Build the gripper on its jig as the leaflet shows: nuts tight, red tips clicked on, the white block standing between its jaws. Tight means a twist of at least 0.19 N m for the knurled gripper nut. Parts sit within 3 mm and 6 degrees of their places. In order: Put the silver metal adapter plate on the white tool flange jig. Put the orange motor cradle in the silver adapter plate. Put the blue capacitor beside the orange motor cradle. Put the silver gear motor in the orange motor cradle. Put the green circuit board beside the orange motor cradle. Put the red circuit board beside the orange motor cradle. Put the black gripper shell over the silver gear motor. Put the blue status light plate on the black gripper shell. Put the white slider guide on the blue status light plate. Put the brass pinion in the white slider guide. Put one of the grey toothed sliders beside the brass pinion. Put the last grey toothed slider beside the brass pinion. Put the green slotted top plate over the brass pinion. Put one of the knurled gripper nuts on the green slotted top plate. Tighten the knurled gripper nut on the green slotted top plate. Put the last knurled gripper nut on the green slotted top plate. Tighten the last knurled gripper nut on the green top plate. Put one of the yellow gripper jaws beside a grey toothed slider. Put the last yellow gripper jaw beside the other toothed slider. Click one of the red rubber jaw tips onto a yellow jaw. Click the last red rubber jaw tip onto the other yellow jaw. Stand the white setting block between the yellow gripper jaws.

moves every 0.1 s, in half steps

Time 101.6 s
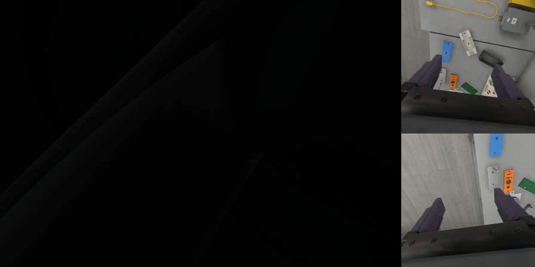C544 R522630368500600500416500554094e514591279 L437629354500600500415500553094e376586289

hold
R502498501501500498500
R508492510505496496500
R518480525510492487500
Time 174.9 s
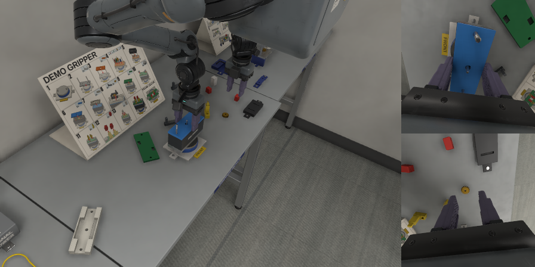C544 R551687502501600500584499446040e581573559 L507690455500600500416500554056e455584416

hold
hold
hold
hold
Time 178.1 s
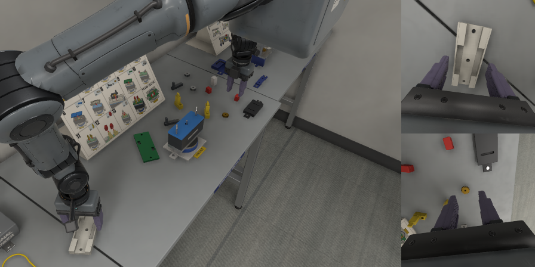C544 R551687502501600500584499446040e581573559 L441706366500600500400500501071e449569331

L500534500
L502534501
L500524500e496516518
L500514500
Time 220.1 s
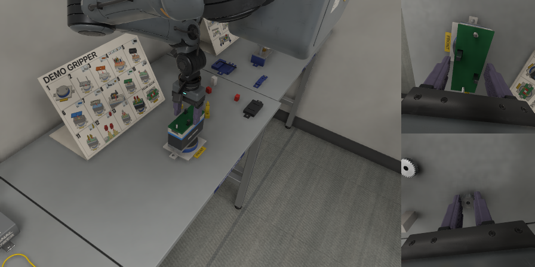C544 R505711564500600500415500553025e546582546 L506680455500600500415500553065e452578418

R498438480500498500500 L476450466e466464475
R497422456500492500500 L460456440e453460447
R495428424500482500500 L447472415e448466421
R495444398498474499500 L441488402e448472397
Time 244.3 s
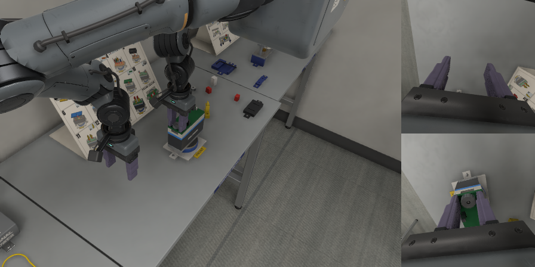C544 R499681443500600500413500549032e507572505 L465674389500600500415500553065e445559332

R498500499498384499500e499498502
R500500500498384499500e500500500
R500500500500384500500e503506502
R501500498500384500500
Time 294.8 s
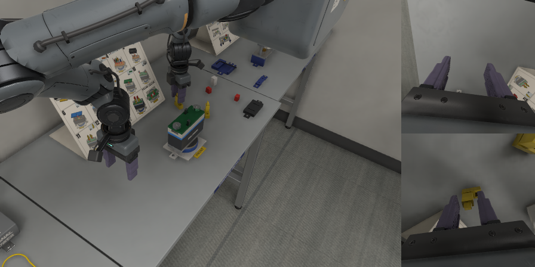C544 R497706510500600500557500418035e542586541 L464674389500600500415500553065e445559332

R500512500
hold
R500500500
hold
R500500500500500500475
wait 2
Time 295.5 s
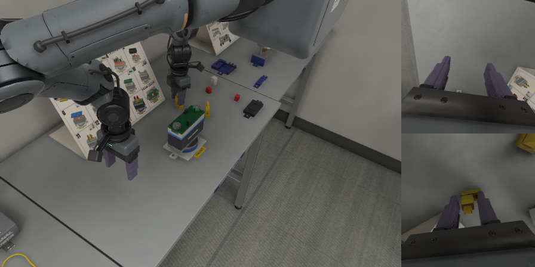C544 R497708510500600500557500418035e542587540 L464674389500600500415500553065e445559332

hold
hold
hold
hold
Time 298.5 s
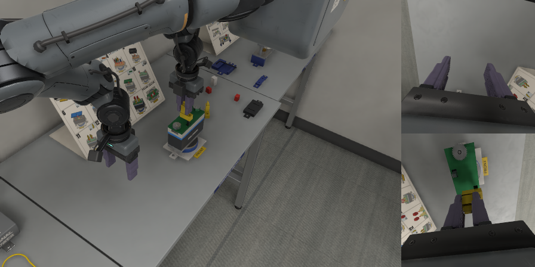C544 R504671451500600500584500446019e512572518 L465674389500600500415500553065e445559332

R500508500
R500510500
R500510500
R500510500
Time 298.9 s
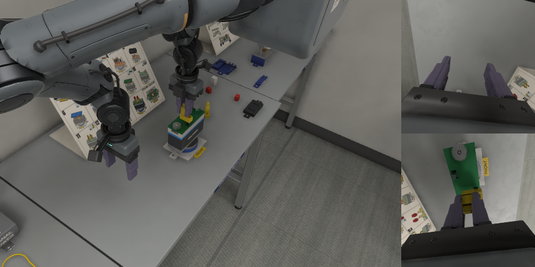C544 R504673451500600500584500446019e513573518 L464674389500600500415500553065e445559332

R500510500
R500510500
R500510500
R500510500
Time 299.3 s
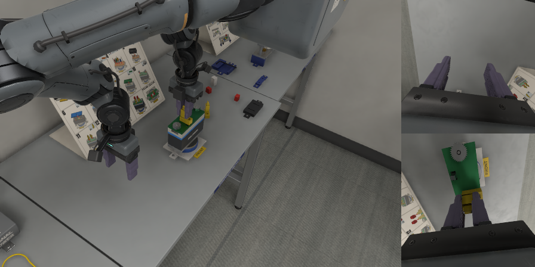C544 R504675451500600500584500446019e513574517 L464674389500600500415500553065e445559332

R500510500
R500506500
hold
hold
R500502500500502500515
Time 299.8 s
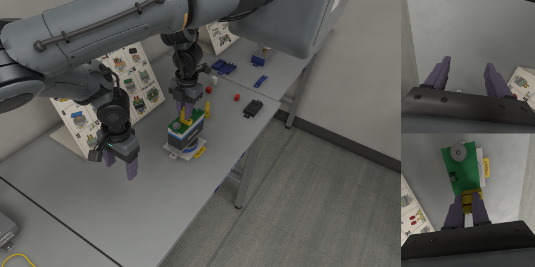C544 R504676451500600500584500446019e513575517 L464674389500600500415500553065e445559332

hold
hold
hold
hold
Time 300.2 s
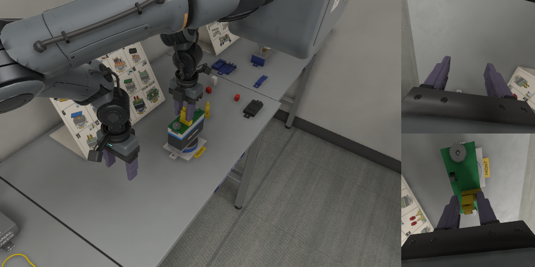C544 R504676451500600500584500445034e514575517 L465674389500600500415500553065e445559332

hold
R499486502
R502464504
R507452519500506500500
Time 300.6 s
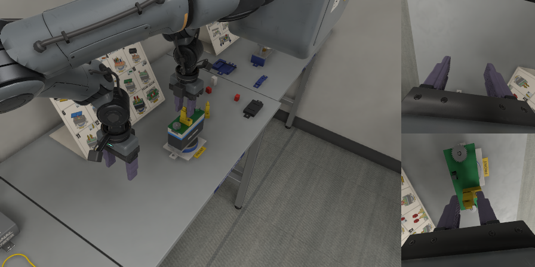C544 R504671452500600500583500445034e513573518 L464674389500600500415500553065e445559332

R519454542501516498500
R531474568501530498500e533478565
R541508589500544500500e560494582
R547532602500552500500e582508588
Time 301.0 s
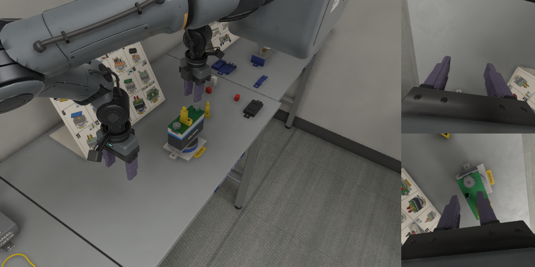C544 R512669468500600500566500425034e521569532 L464674389500600500415500553065e445559332

R549542603500554500500e595512587
R547548602500556500500e604512579
R546552601500556500500e609512567
R542560592500552500500e598512551
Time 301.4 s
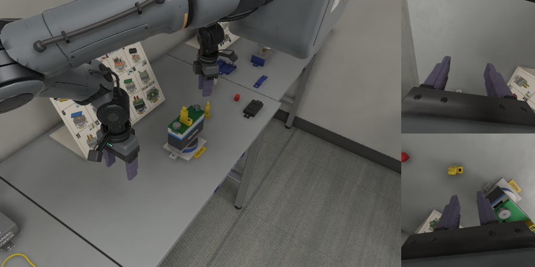C544 R522680491500600500529500404034e544572549 L464674389500600500415500553065e445559332

R535574576500544500500e580520531
R522576551500530500500e552526511
R512562526500514500500e524526496
R502538508e506518494
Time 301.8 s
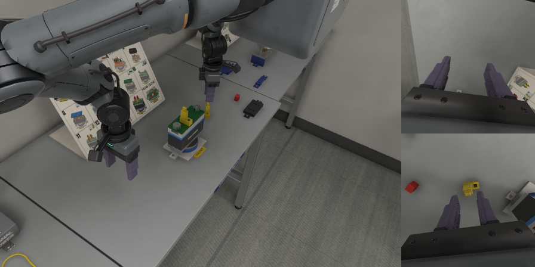C544 R527694500501600500510500401034e555577552 L464674389500600500415500553065e445559332

R499516502e500508496
R501504498e500502500
hold
R500500500
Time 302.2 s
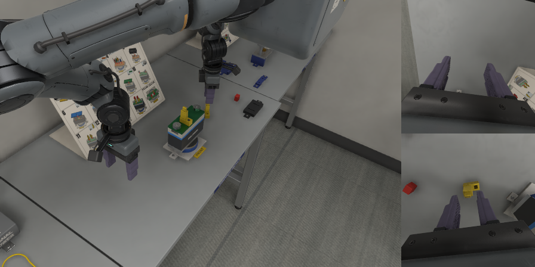C544 R527696500500600500510500401034e555578552 L465674389500600500415500553065e445559332

R500508500
R500524500500502500500
R501538498
R500548500
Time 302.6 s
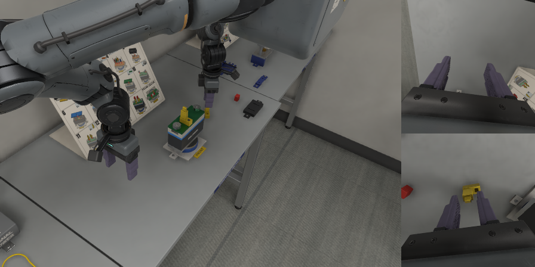C544 R527702500501600500509500400034e555581550 L464674389500600500415500553065e445559332

R500544500
R500532500
R500518500e495506492
Re495500497
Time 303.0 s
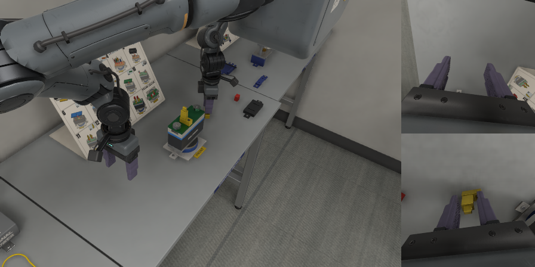C544 R527708500501600500509500400034e554585547 L464674389500600500415500553065e445559332

hold
hold
hold
R500500500500500500477
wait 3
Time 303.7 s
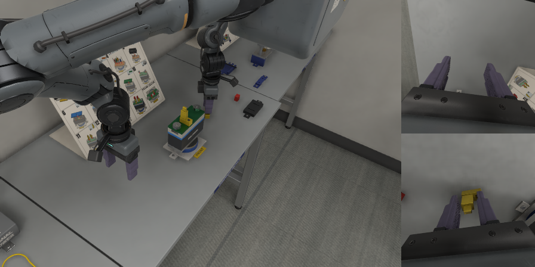C544 R527708500500600500509500400031e554585547 L464674389500600500415500553065e445559332

hold
hold
hold
hold
R500492500
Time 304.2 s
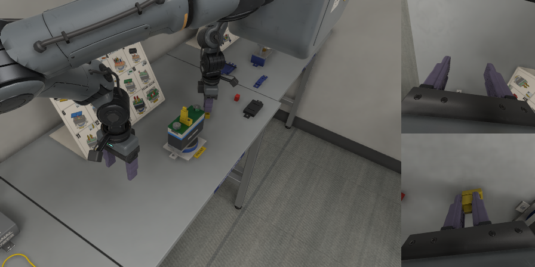C544 R527708500501600500509500400019e554585547 L464674389500600500415500553065e445559332

R500476500
R498456499500490500500
R496436495500472500500
R495430490500448500500
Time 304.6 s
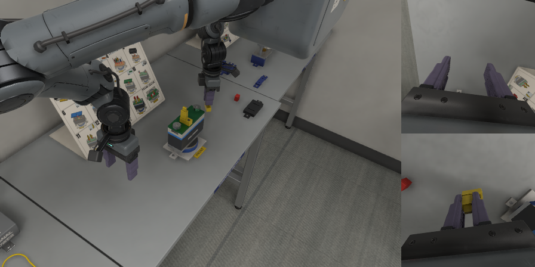C544 R526697499500600500525500403019e555580550 L465674389500600500415500553065e445559332

R494442487500426500500e482466510
R493454484500412500500e477472502
R494460482500408500500
R493464481500408500500e478482498
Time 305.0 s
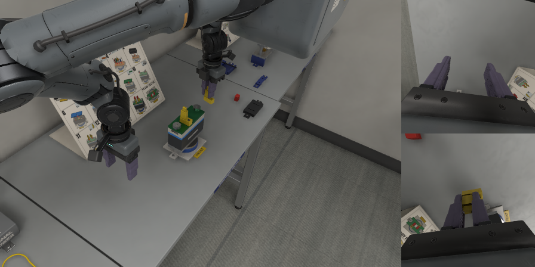C544 R525686496500600500579500439019e550573552 L464674389500600500415500553065e445559332

R491466480501408498500e475486494
R490466478501408498500e463478491
R488468474500408500500e462478489
R488472474500408500500e472490488
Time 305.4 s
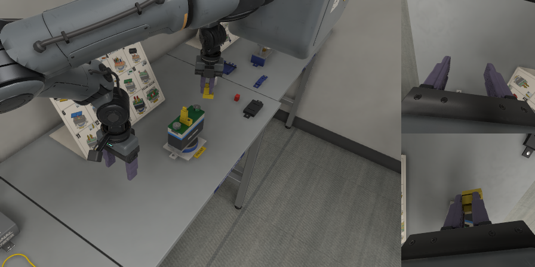C544 R523679490500600500600500506019e543569550 L464674389500600500415500553065e445559332

R487472471500408500500
R485474467500408500500
R485478467500408500500
R486480466500408500500
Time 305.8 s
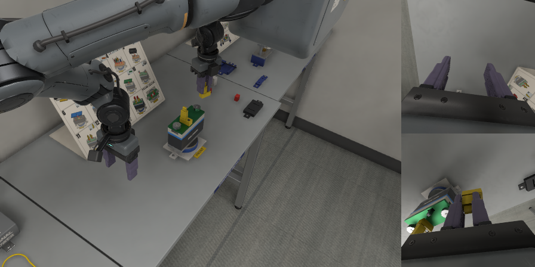C544 R519674483500600500572500569019e534565546 L464674389500600500415500553065e445559332

R486482466500408500500e447474467
R484482464500408500500e447470465
R485482463500408500500e450472462
R486484466500408500500
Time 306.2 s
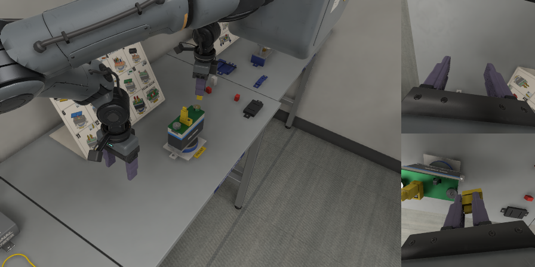C544 R516670475499600500509500600019e523559538 L464674389500600500415500553065e445559332

R484486464500408500500
R483484463500408500500
R485484463498408499500
R483488459498412499500e461470450
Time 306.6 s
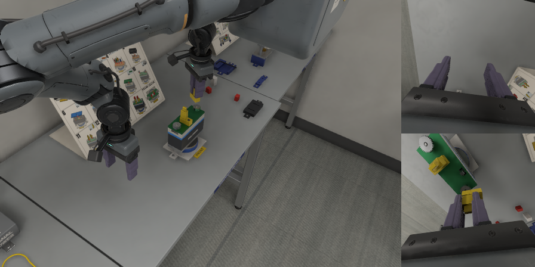C544 R513666467500600500443500582019e514554529 L464674389500600500415500553065e445559332

R482494453500418500500e460480440
R483506459500438500500e470496446
R489524472500468500500
R496526488500488500500
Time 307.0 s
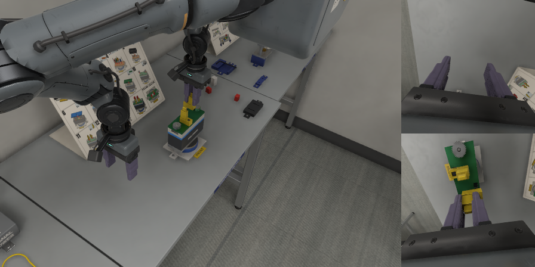C544 R510669460500600500416500555019e507553518 L464674389500600500415500553065e445559332

R498514496
hold
hold
hold
hold
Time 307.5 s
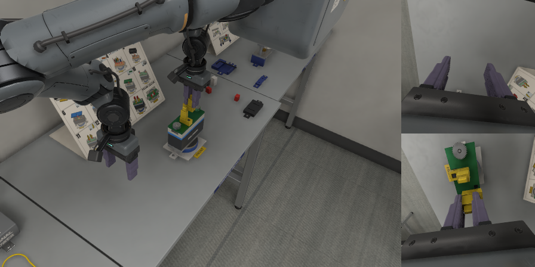C544 R509670460500600500416500554019e507554518 L464674389500600500415500553065e445559332

R500502500500502500500
R500506500
R501508498500502500500e506518506
R501510498e508522510
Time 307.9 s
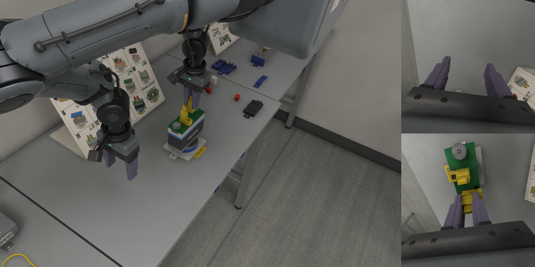C544 R509672459500600500417500555019e508556518 L464674389500600500415500553065e445559332

R500510500e511526509
R497510501e509520508
R500510500
R502510501
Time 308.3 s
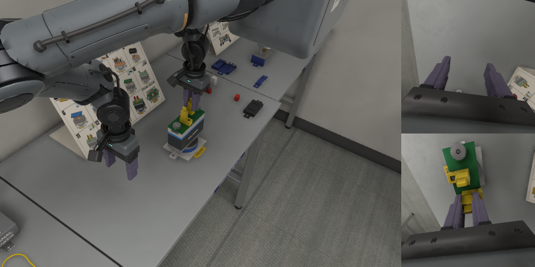C544 R509674459500600500417500555019e509560519 L464674389500600500415500553065e445559332

R500510500
R500510500
R500510500
R500508500
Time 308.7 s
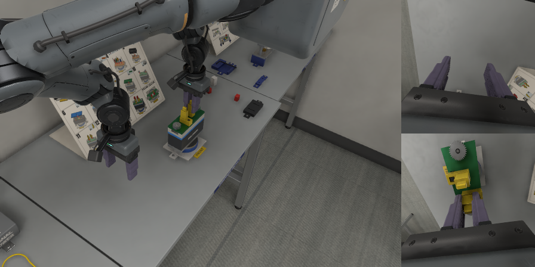C544 R509676460500600500417500555019e510561519 L464674389500600500415500553065e445559332

hold
hold
R498502499
R498502496
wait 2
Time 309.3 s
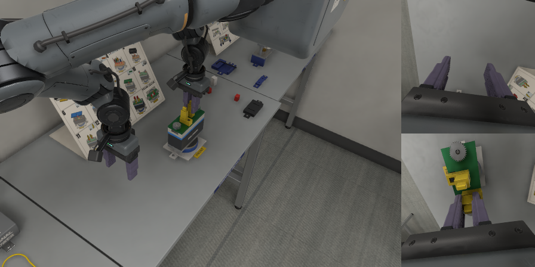C544 R509676459500600500417500555019e509562519 L464674389500600500415500553065e445559332

hold
R500500500
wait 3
R500500500500500500517
hold
hold
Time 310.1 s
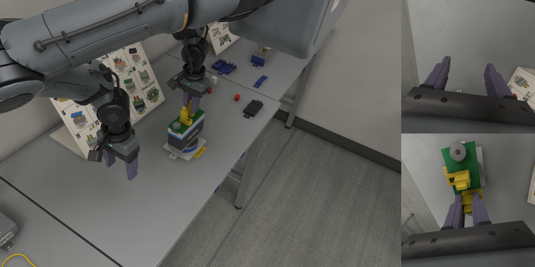C544 R509676459500600500417500555019e510562519 L464674389500600500415500553065e445559332

hold
hold
hold
R500492500
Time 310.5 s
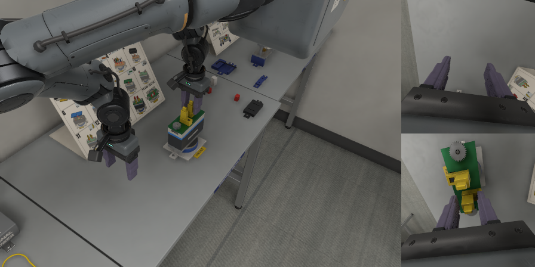C544 R509676459500600500417500555036e510562519 L464674389500600500415500553065e445559332

R501470503
R502452515
R509450543500502500500
R518464570500506500500
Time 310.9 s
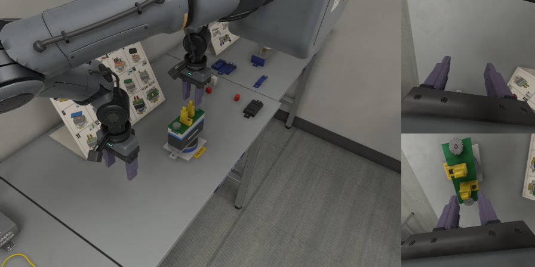C544 R510667464500600500417500556036e511555524 L464674389500600500415500553065e445559332

R525494596501508498500e569496594
R528520611501510498500e605532612
R530534615500512500500e625544606
R532538616500512500500e635540590
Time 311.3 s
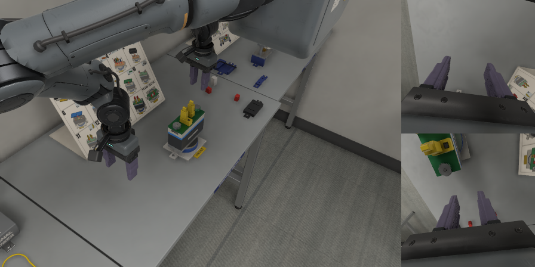C544 R516670487500600500422500562036e532558546 L465674389500600500415500553065e445559332

R531540618500512500500e630526571
R529540617500512500500e623516555
R529540617500512500500e614512540
R529544612500512500500
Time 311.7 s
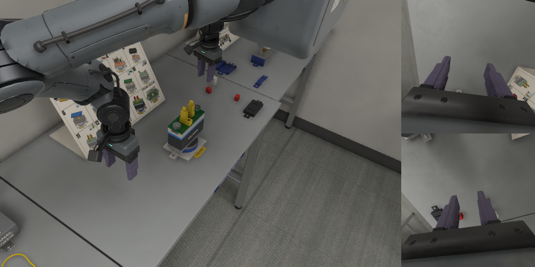C544 R523679512500600500428501569036e559563559 L464674389500600500415500553065e445559332

R528556607500512500500
R523570596502512501500
R518586574502510501500e530542493
R513586548e512552484
